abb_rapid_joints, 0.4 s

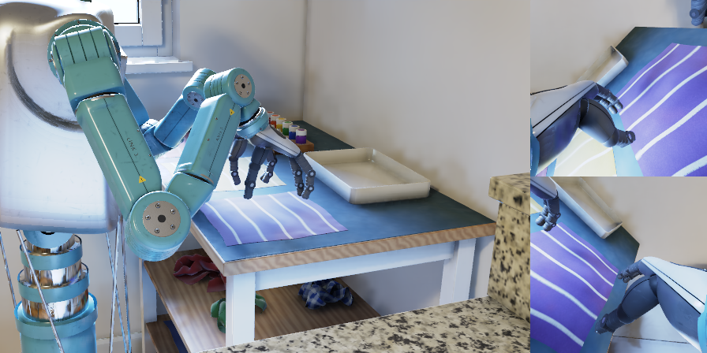R joints 24 36 -11 142 30 -108 36, 415 -249 92, -5 0 -100, 100 1 -5, 93, tips 15 -6 124, 21 101 126, 4 103 125. L joints 36 -10 -55 110 -17 -113 51, 426 -48 54, 0 0 -100, -100 -8 0, 49, tips 15 -15 124, 21 -79 125, 4 -79 125. Torso joints 246. Base. Camera 34 -1385 508, 29 91 -31, 96 -29 2
T_ROB_R: MoveAbsJ [23.6,36.2,-10.8,142.3,30.4,-108.2,35.6], vmax, fine, tool0;
T_ROB_R: g_MoveTo 93.0;
T_ROB_R: Set_thumb [15.3,-5.9,124.4];
T_ROB_R: Set_index [21.1,100.6,125.7];
T_ROB_R: Set_middle [4.1,103.4,125.3];
T_ROB_L: MoveAbsJ [36.1,-9.7,-54.8,110.2,-17.3,-113.0,51.3], vmax, fine, tool0;
T_ROB_L: g_MoveTo 49.2;
T_ROB_L: Set_thumb [15.3,-14.6,124.2];
T_ROB_L: Set_index [21.1,-78.8,125.4];
T_ROB_L: Set_middle [4.4,-78.8,125.2];
Set_torso [245.9];
Set_base [0.0,0.0,0.0];

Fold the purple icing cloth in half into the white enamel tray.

T_ROB_R: MoveAbsJ [21.5,36.9,-12.0,140.3,28.9,-103.1,34.4], vmax, fine, tool0;
T_ROB_R: g_MoveTo 81.9;
T_ROB_R: Set_thumb [15.3,-1.2,124.5];
T_ROB_R: Set_index [21.1,95.0,125.1];
T_ROB_R: Set_middle [4.1,95.4,125.2];
T_ROB_L: MoveAbsJ [37.4,-6.9,-57.3,109.5,-14.1,-111.6,55.5], vmax, fine, tool0;
T_ROB_L: g_MoveTo 49.6;
T_ROB_L: Set_thumb [15.0,-14.7,124.2];
T_ROB_L: Set_index [21.0,-78.9,125.4];
T_ROB_L: Set_middle [4.4,-78.5,125.1];
